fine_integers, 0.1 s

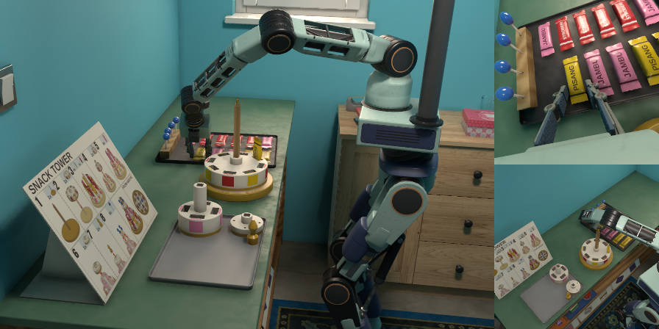R 629 -31 790, 11 -56 -82, -98 -18 -1, 42. Base. Camera 26 1716 1518, 22 -90 -39, -97 -25 2
62856,-3058,79033,20598,-17252,6452,4235,0,0,0

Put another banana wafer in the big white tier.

62907,-3080,79017,20615,-17264,6462,3135,0,26,0
